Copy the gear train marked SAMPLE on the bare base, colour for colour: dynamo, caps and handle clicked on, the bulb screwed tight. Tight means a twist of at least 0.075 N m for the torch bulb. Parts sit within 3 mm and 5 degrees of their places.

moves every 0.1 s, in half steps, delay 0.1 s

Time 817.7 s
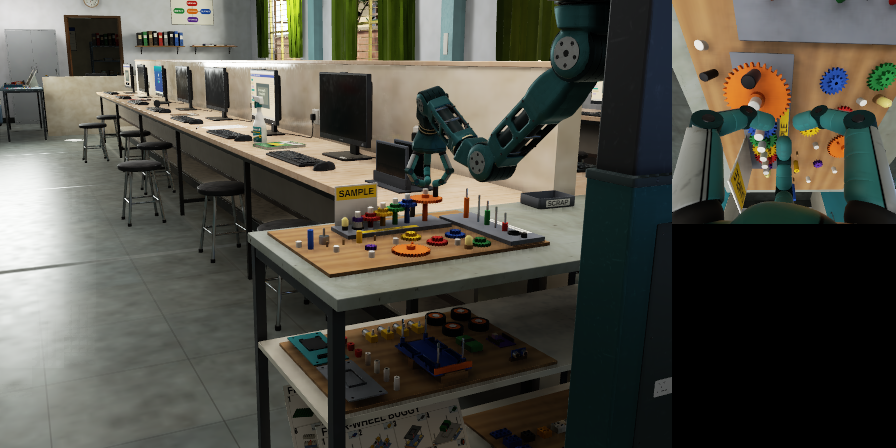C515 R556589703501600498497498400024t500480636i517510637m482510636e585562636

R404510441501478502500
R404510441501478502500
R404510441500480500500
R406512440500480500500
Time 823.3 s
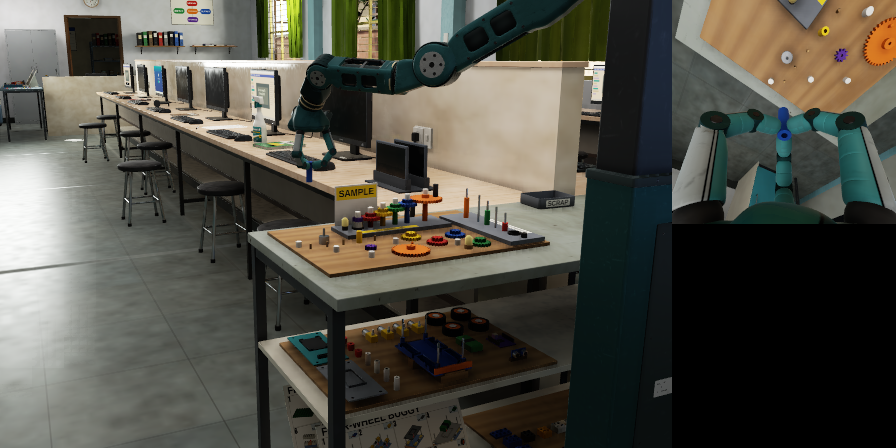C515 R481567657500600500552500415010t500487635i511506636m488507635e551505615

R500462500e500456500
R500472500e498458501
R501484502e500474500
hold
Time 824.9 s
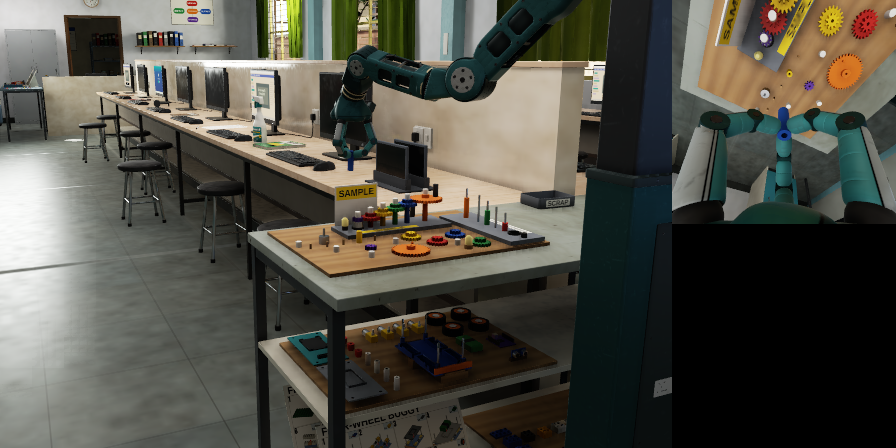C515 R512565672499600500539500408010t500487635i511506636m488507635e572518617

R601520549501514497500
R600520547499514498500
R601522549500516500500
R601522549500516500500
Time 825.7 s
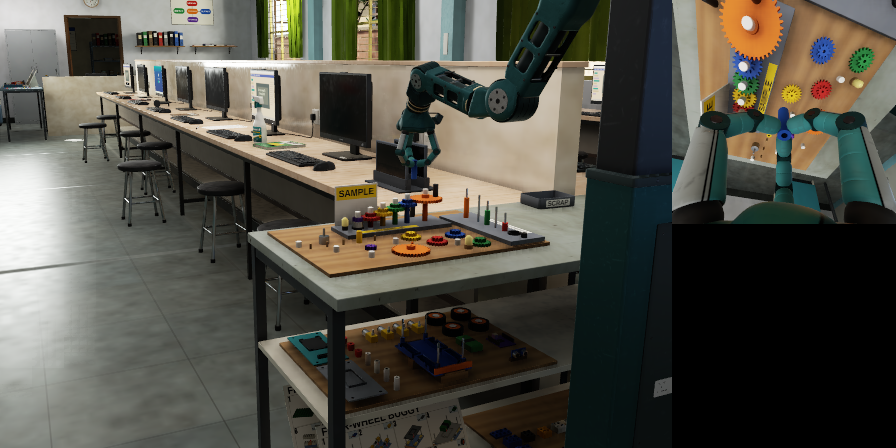C515 R554574691500600500519500402010t500487635i511506636m488507635e593527619

R601522549500514500500
R601524549502514499500
R600524547502514499500
R599524548500514500500
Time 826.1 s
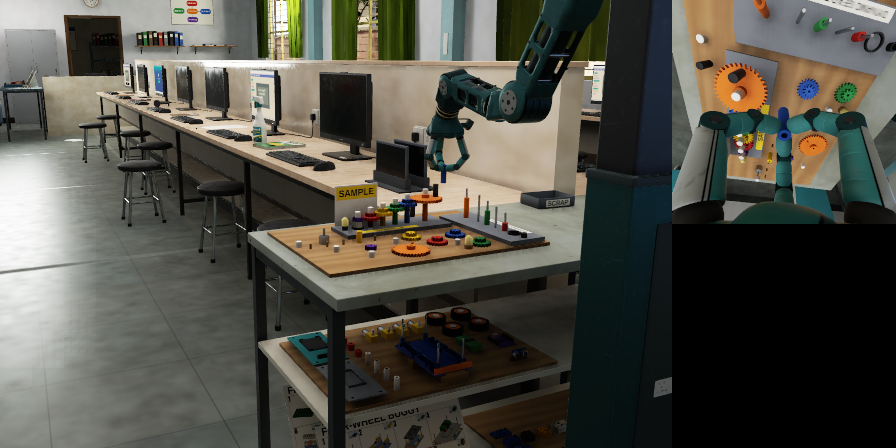C515 R575579701500600500509500400010t500487635i511506636m488507635e601527623

R600526547500514500500
R595526546502514499500
R577528535502512499500
R552526525502508499500
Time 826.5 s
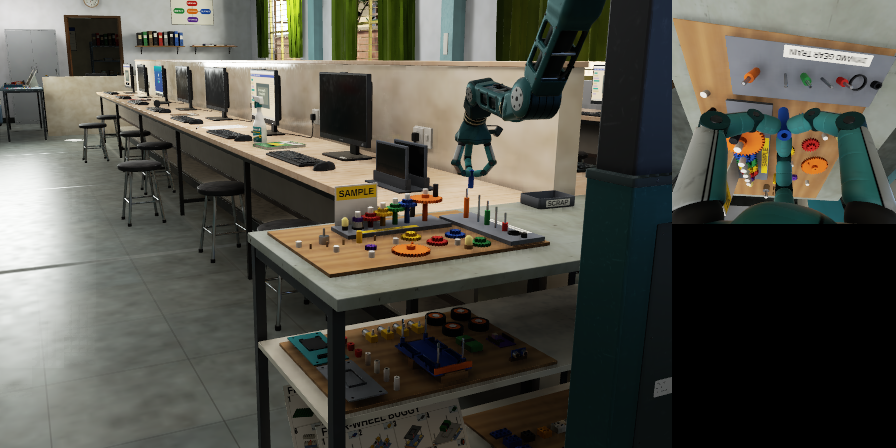C515 R594585710500600500499500400010t500487635i511506636m488507635e607525628

R526518512
hold
R500500500
hold
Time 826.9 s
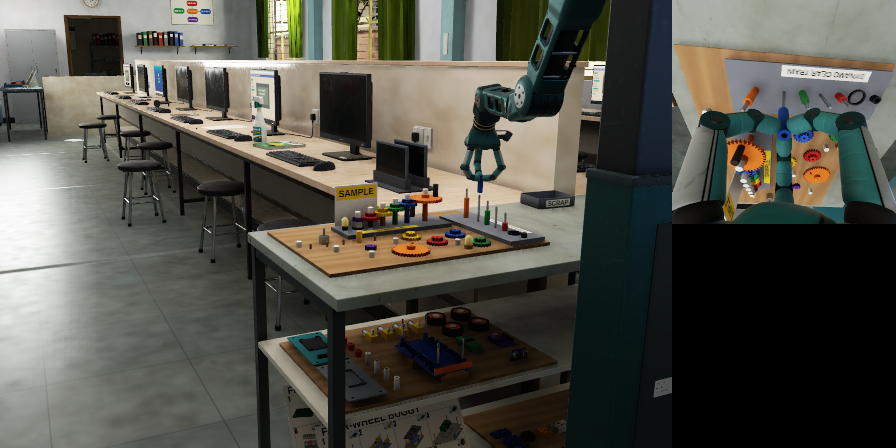C515 R597587712500600500498500400010t500487635i511506636m488507635e609525629

hold
R500504500496500500500
R499506503493500500500
R499508503494500501500
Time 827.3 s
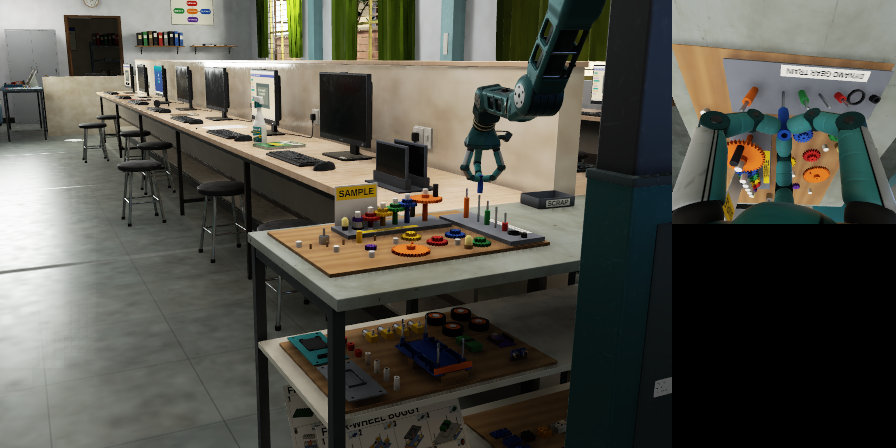C515 R597588712500600498498498400010t500487635i511506636m488507635e608524631

R500512500
R502512499
R500510500
R500508500
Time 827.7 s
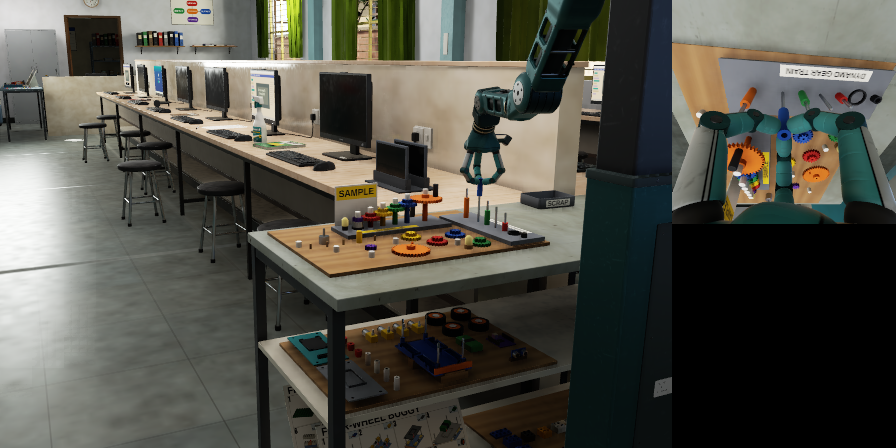C515 R597590712499600496498496400010t500487635i511506636m488507635e608523632

hold
R500502500t500504498i491494492m509494493
hold
hold
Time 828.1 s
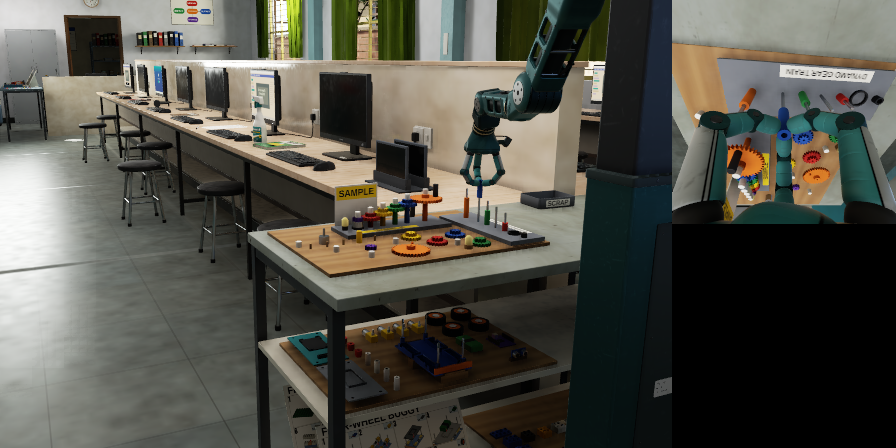C515 R597591712499600496498496400010t500487635i511506635m488507635e608523631

R500510500
R500528500
R500550500
R501564502
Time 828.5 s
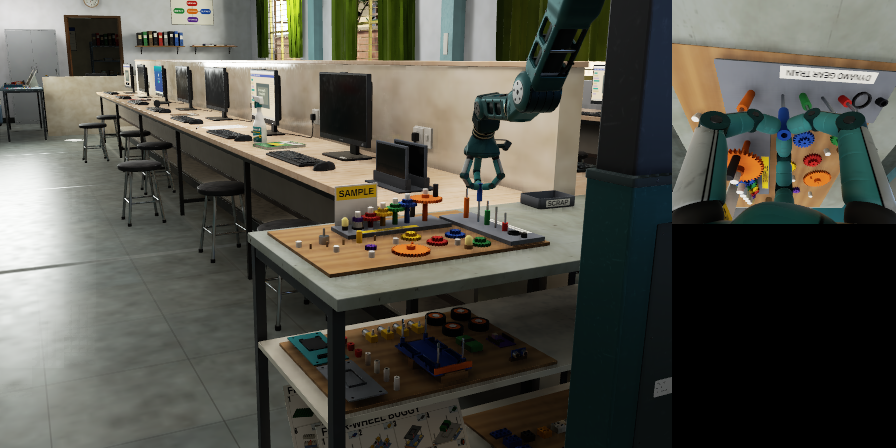C515 R597596711499600496498496400010t500487635i511506635m488507635e608522633

R501564502
R501552502i491494493m509494493
R501534502t500502499i496497497m504497497
R500518500t500499500i499500500m501500500
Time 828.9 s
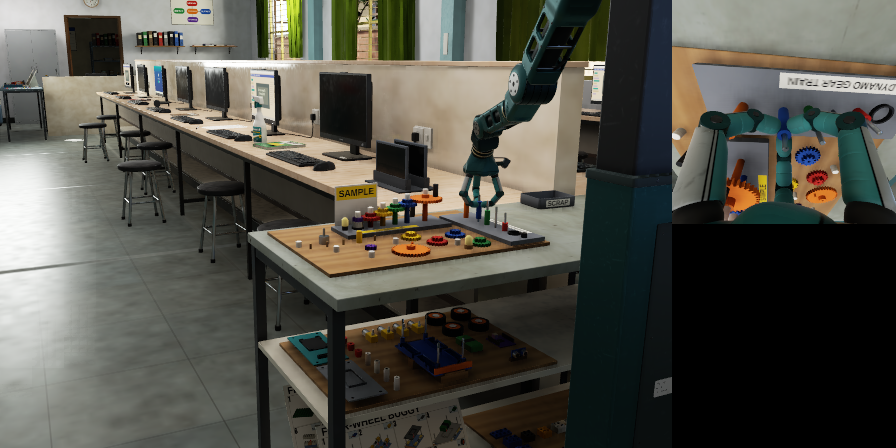C515 R597607712499600496498496400010t500487635i511506635m488507635e607518639

Ri501500500m499500500
Rt500498500i502501500m499501500
Rt500498500m498501500
Rt500496500i503502500m497502500
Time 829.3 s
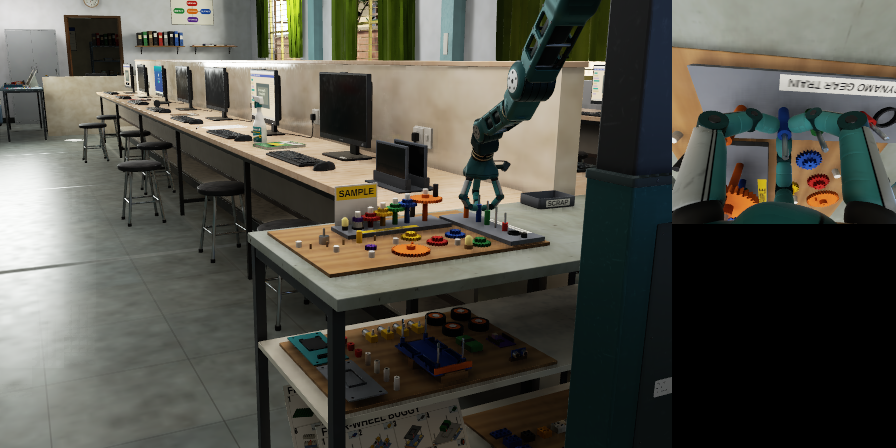C515 R597608712499600496498496400014t500485635i513507636m486508636e607517639

hold
Ri503502500
R500498500
R500478500t500499501
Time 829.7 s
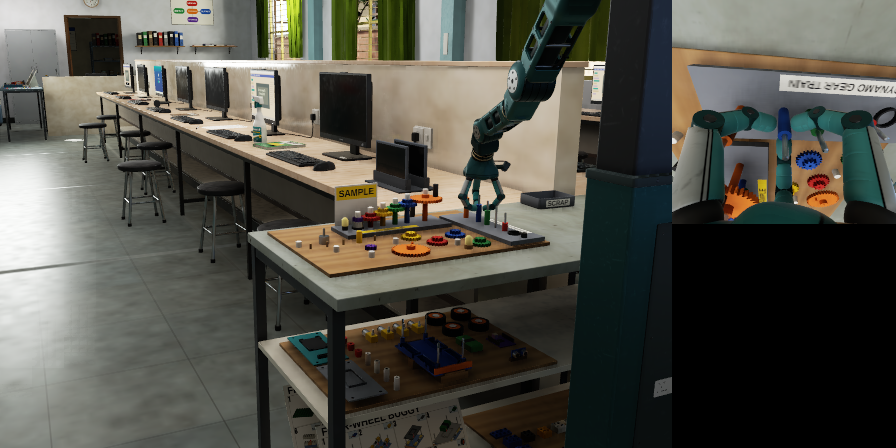C515 R597608712499600496498496400020t500482635i516509636m484509636e607517639

R500450500t500498501i502501501m498501501
R499430498500502500500t500497501i503501501m497502501
R498426492
R489452467499512498500
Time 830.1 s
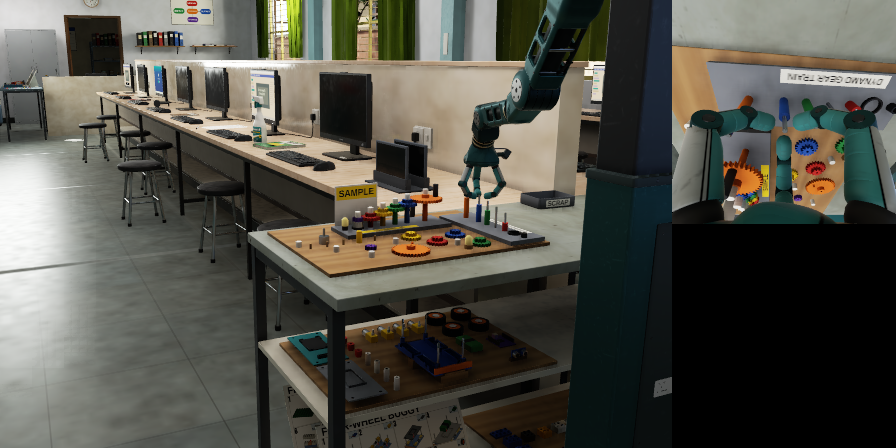C515 R597595711499600497497497400025t500479636i518511636m482511637e608523632

R480486435499524498500t500499500
R473512411501532497500
R470522399502536499500
R468526396502538499500
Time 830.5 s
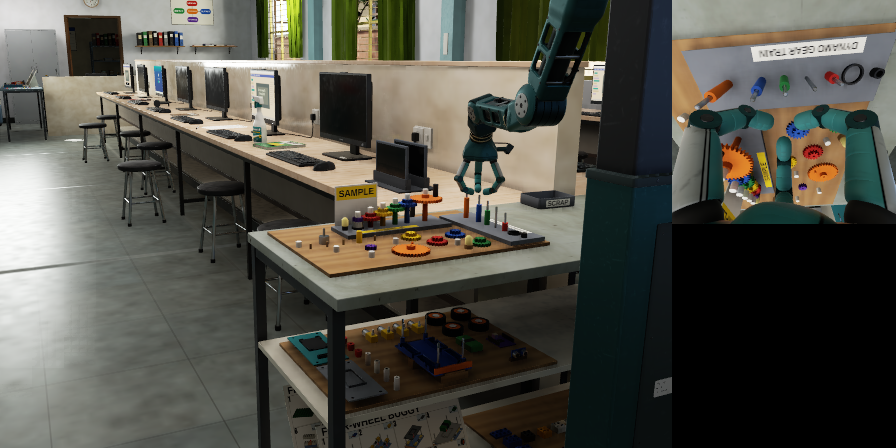C515 R592595695500600498477498403027t500478636i519511637m481511637e607531616

R468528396500540500500
R469528397499540498500
R469530397499538498500
R467532398502538499500
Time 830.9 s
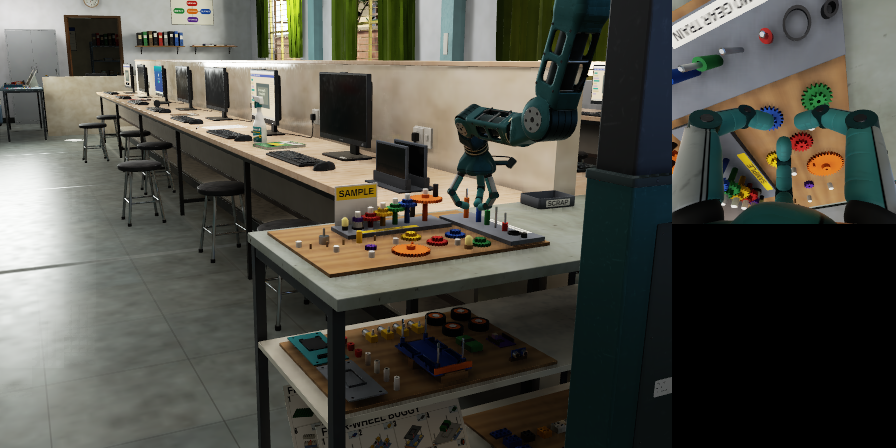C515 R585601674500600499451499413027t500478636i519511637m481511637e608536601

R468534400500536500500
R476534421500530500500
R484534446500520500500
R491526473498510501500
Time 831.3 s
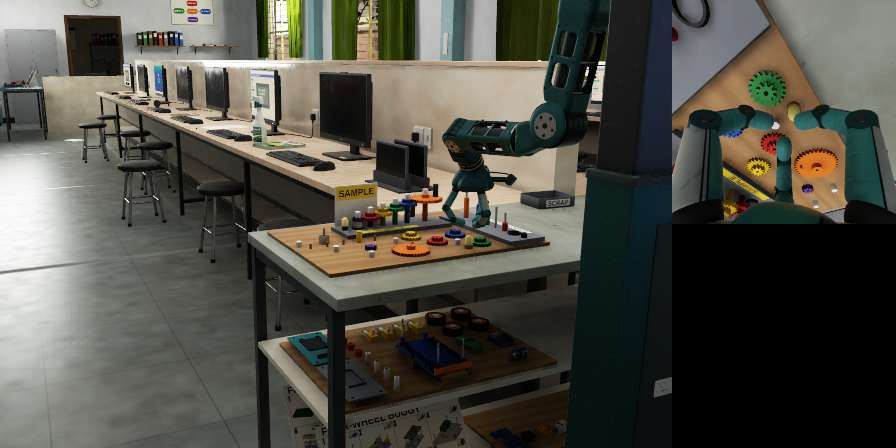C515 R580608657500600501433501425027t500478636i519511637m481511637e609537593

R497512490498504501500
hold
hold
R498518501
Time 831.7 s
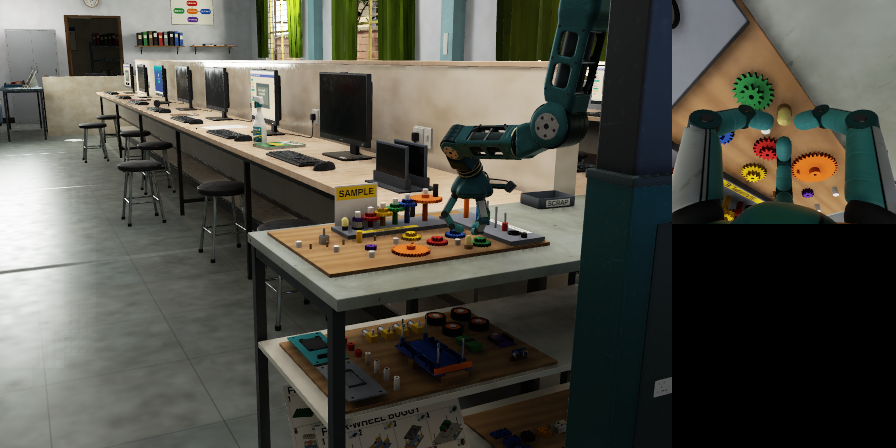C515 R580609656500600500432500427027t500478636i519511637m481511637e609537593

R497534502t500503500i497498500m503498500
R498534501t500505500i495497500m505497500
R498520501t500505500
Rt500504500i495497499m505497499
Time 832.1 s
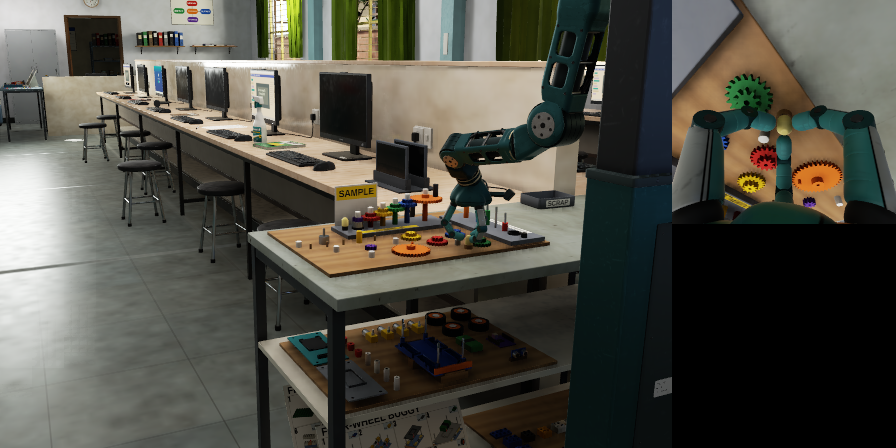C515 R579615656500600500432500427018t500482636i515509637m485509637e608537595

Rt500504500
Rt500501500i499500500m501500500
R502498499t500501498i496498497m504498497
R500484500t500504496i492496494m508495494
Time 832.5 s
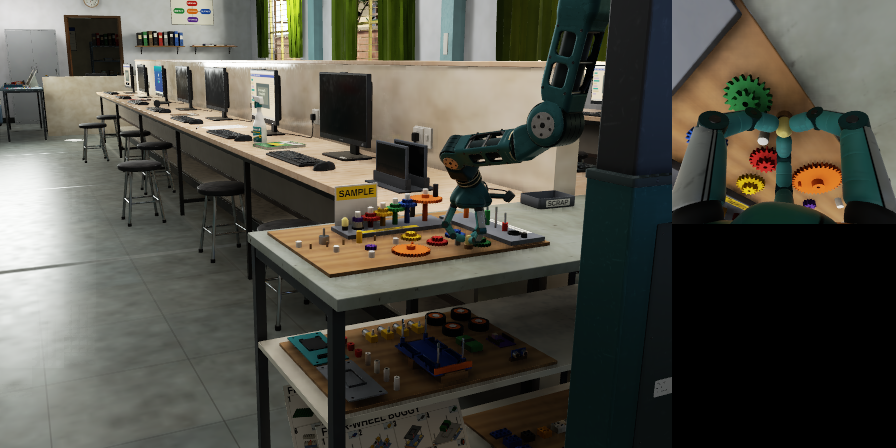C515 R579615656500600500432500427015t500484637i514508637m486508637e608537595

R500466500t500506495i489494492m511494492
R503450501
R511444503500502500500i491495494m509495494
R541458515500508500500
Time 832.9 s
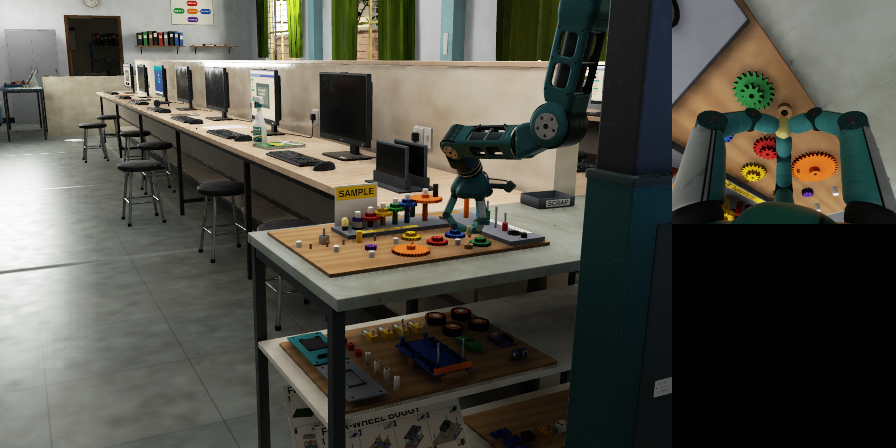C515 R580606656500600500432500427013t500485635i513507635m487507636e609537593

R574480526500516500500
R598494532499522498500
R608500536499522498500
R609506538500522500500
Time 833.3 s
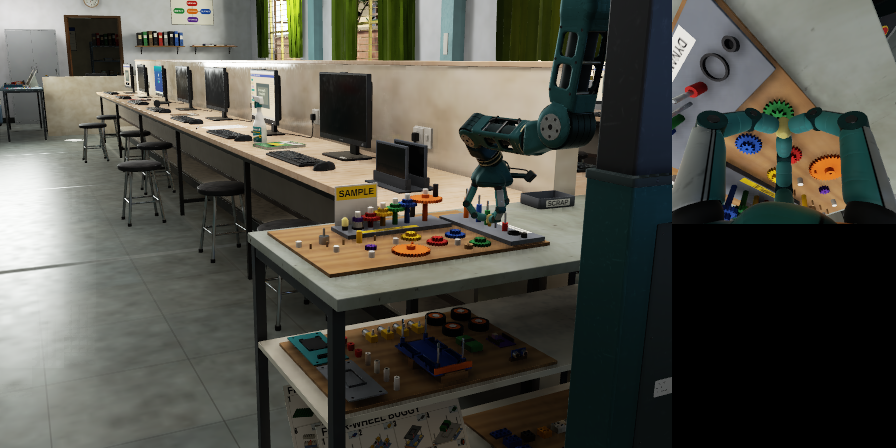C515 R598603662500600500423500437013t500485635i513507635m487507636e613538592

R605512535500522500500
R585518529502518499500
R558524519501512497500
R528518511
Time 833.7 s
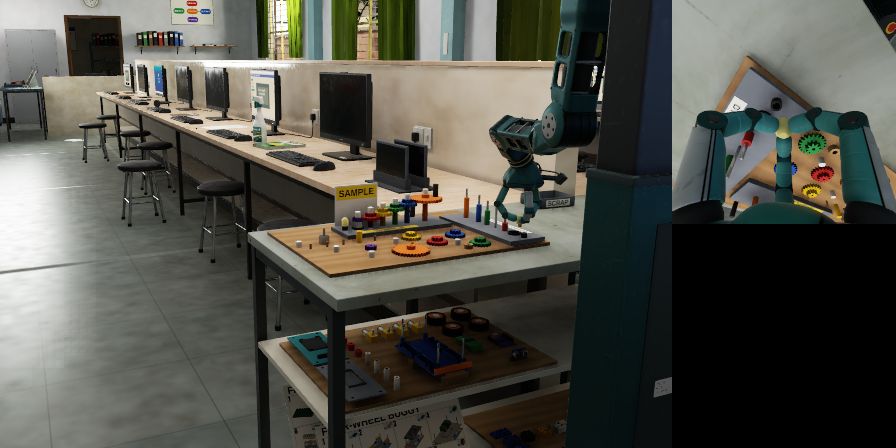C515 R616607668499600500415499447013t500485635i513507635m487507636e614537595

hold
R500500500502500499500
hold
hold
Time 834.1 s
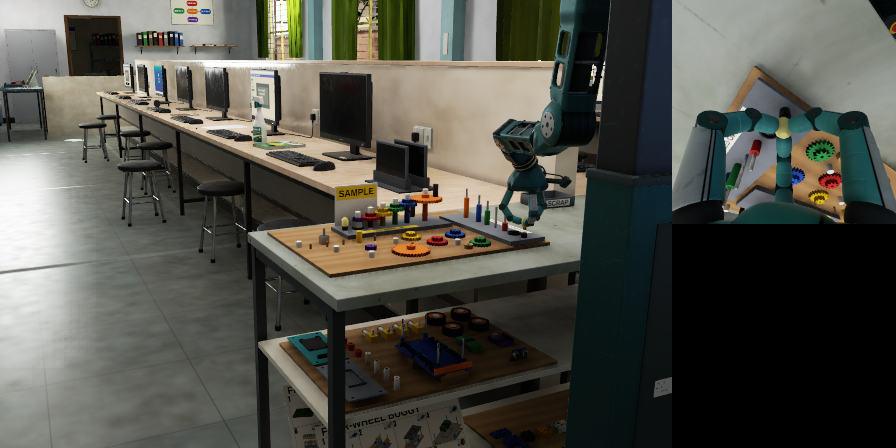C515 R617608668500600500415500448013t500485635i513507635m487507636e614537595

R500504500499500503500
R499510498500500507500
R499512498
R499512498
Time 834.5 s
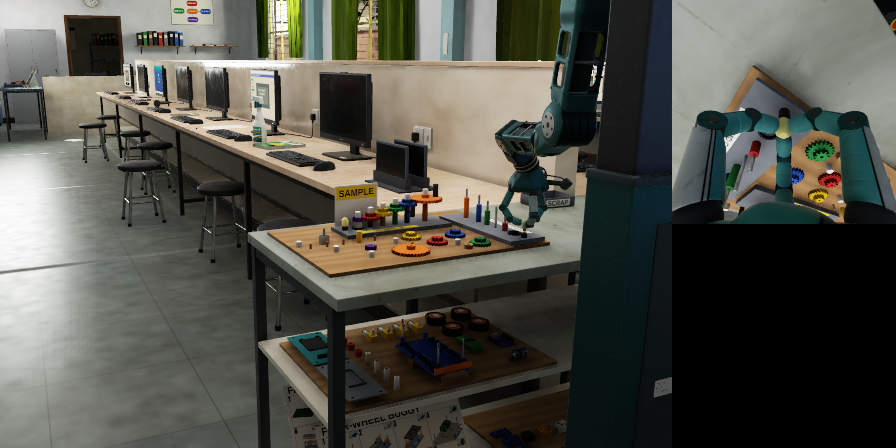C515 R617609668497600500415497448013t500485635i513507635m487507636e615537595

R500512500
R500508500
hold
hold
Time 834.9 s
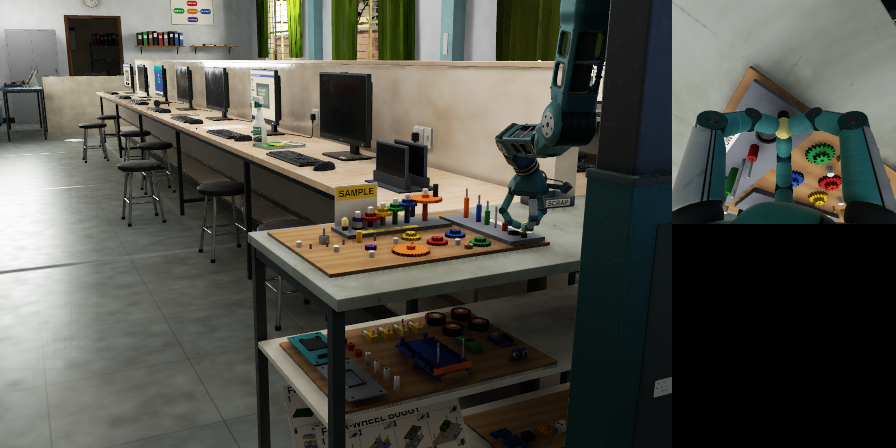C515 R617611668497600500415497447013t500485635i513507635m487507636e615537596

R500504500499546503500
R500504500499592503500i490494493m510494493
R500504500500614500500
R501504502499616498500
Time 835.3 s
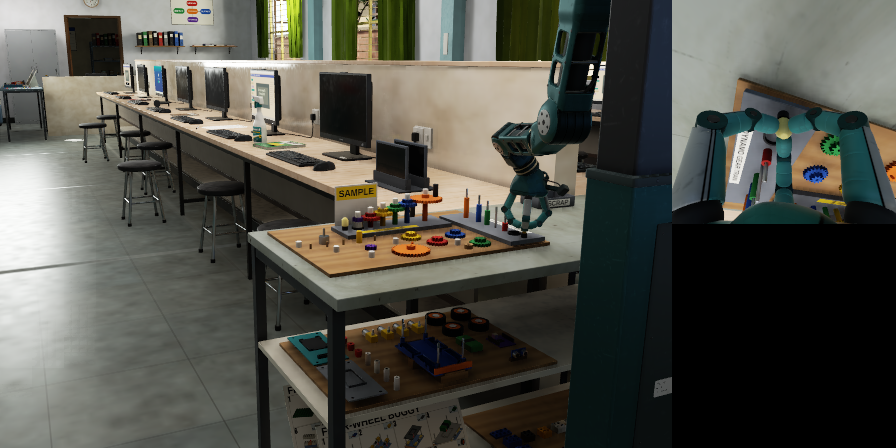C515 R617611668496600502400496495013t500485634i513507635m487507636e613536603

R501504502498618501500
R501502502498618501500t500504498i493495495m508495495
R501502502498616501500t500501500i497498499m503498499
R501502502497608499500t500499500i501500500m499500500
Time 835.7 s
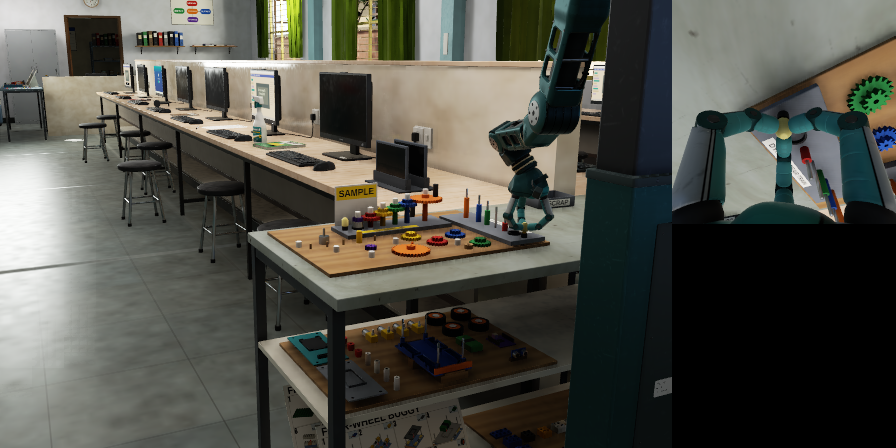C515 R617611668499600504429496570013t500485634i513507635m487507635e613532616

R503502501497572499500t500499500
R502502499497522499500t500498500i502501500m498501500
R500500500496460500500t500498500m498501500
R500496500493412500500
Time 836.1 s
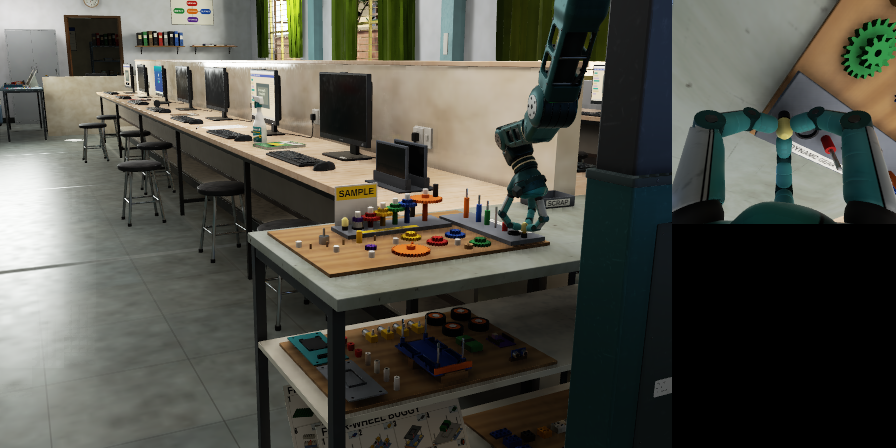C515 R617611668500600503443498582018t500482635i515509636m486508636e613530620

R499496498495390499500
R499498498499386498500t500501500
R499500498500384500500t500501500
R501498497500384500500
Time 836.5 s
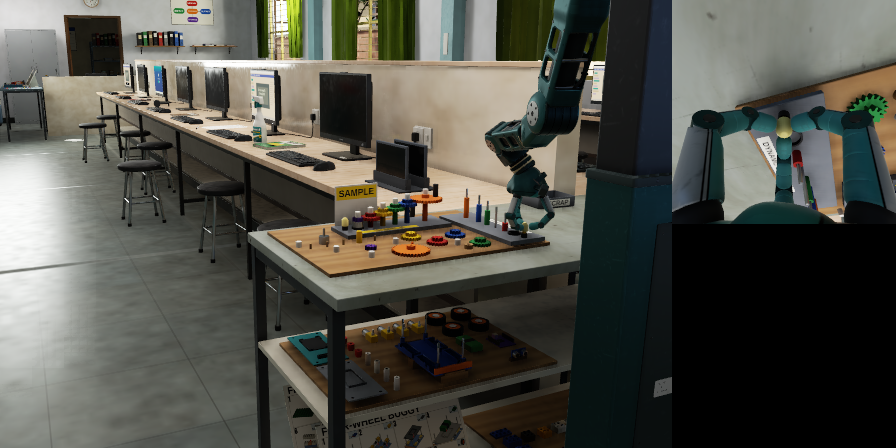C515 R617611668499600500401499517019t500482635i515509636m485509636e612534609

R501500497502384499500
R500500500502386499500t500501502i498499501m502499501
R499500498502386499500t500503502i497498501m504498501
R500500500503392501500t500504502i496498501
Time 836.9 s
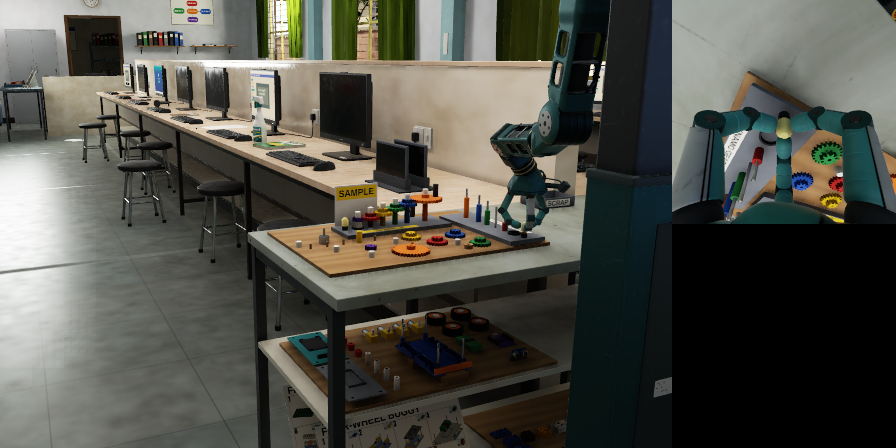C515 R617611668500600499421500439016t500483636i514508637m486508637e615537595

R502500499503432501500t500500499i499499499m501499499
R500500500501480502500t500502497i495497496m505497495
R499502498499542503500t500505495i491495492m509495492
R500502500501588502500
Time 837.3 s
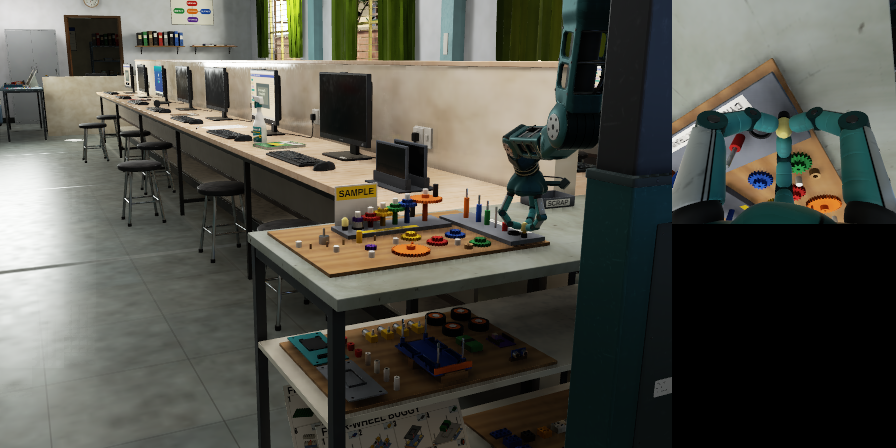C515 R617611668500600499434499425014t500484635i513507636m487508636e615538592

R500500500500612500500m509495493
R500498500499616498500t500506497i492495494m510494493
R501498502499616498500
R501498502500616500500
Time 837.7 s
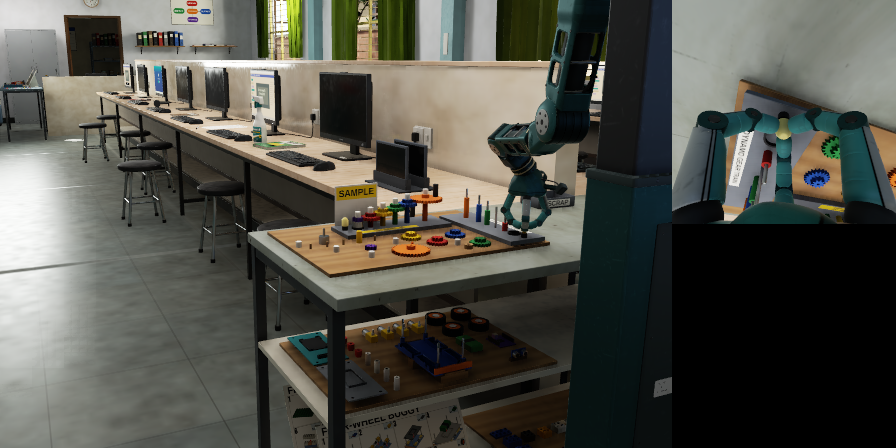C515 R617611668500600500400500496013t500485635i512507635m487508636e612535605

R501498502500616500500
R501498502498616501500t500504498i493496496m508495495
R501498502498616501500t500501499i498499498m503498498
R501498502498608501500t500499500i501500500m499500500
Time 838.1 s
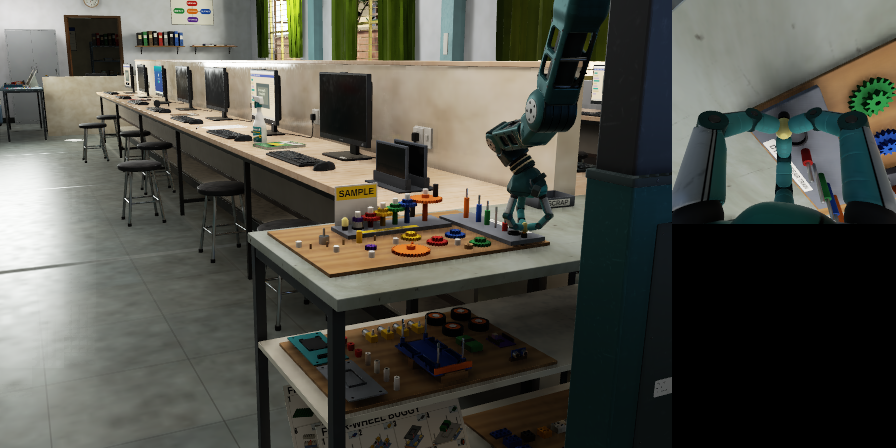C515 R617611668500600500429500570013t500485635i513507636m487508636e612531619

R503498501498570501500t500499500m499501500
Rt500498500i501501500m498501500
R500500500t500497499i501501499m498501499
R498500501501500502500t500498500
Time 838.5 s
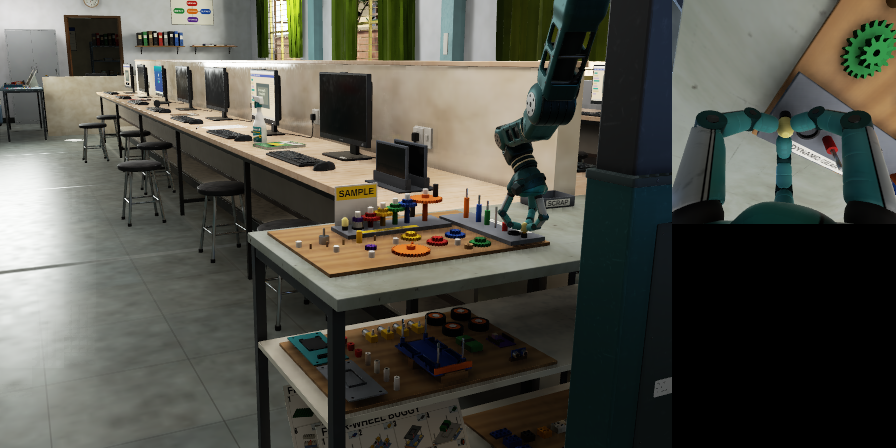C515 R617611668501600500454501589018t500483635i515509636m485509636e614529623

Rt500499500m499501500
hold
R500502500500492500500
R500502500500454500500
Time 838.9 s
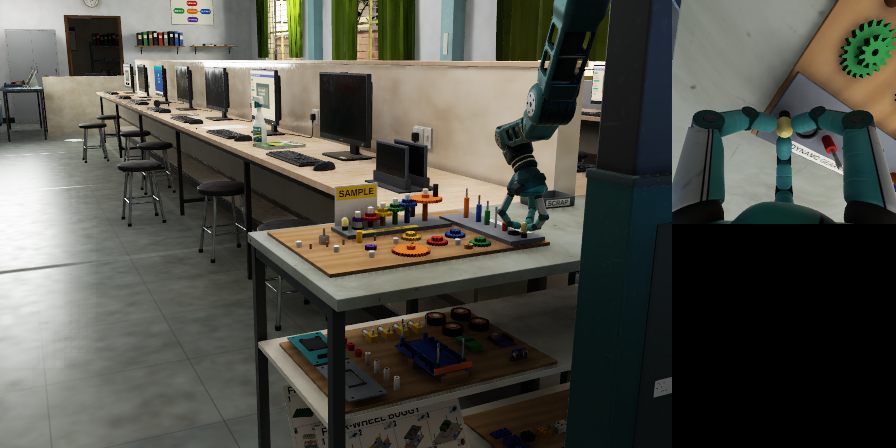C515 R617611668500600500452500588020t500482635i515509635m484509636e613529622

R500500500500412500500
R499500498500390500500
R499500498500386500500
R499500498500384500500
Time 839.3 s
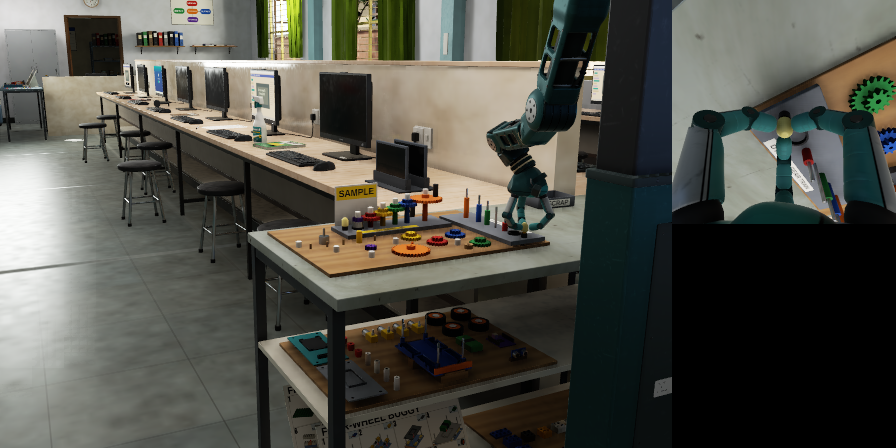C515 R617611668500600500407500536020t500482635i516509635m484509636e612533613

R500500500502386499500t500499500i501501500
R499500498502386499500t500499501i501501501m499500500
R499500498502384499500t500502501i499499501m502499500
R499500498501384502500t500504501i497498501m504498501
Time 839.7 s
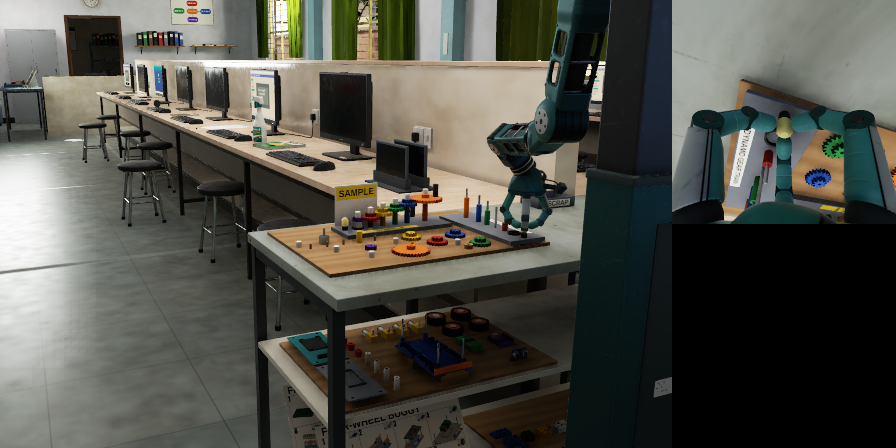C515 R617611668500600499410500457021t500481636i516509636m484509636e614537598

R502500499501392502500t500505501
R503498501503432501500t500499500i496498500m504498500
R500500500503480501500t500502498i497498498m503498497
R499502498501542502500t500505496i493496495m508495493
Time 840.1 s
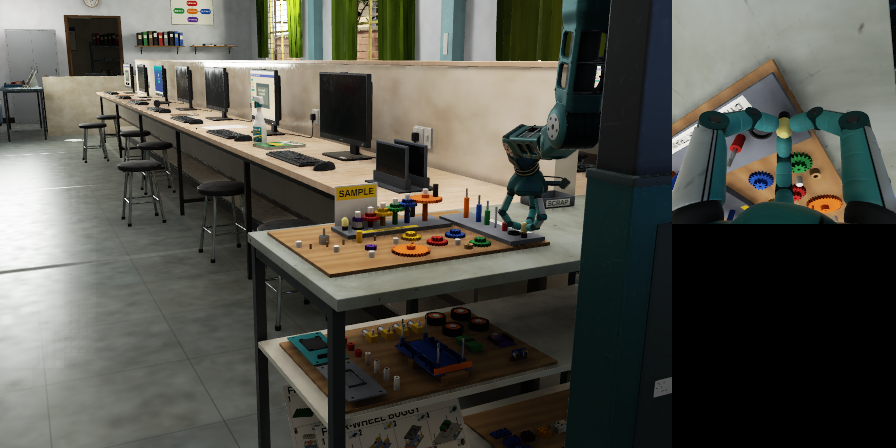C515 R617611668500600500442500419016t500484636i514508637m486508637e616538590

R499502498500588500500t500508495i490494492m511494491
R500500500500612500500t500506496i492495494m509495493
R500500500500616500500t500506496i492495494m510494493
R500500500500616500500
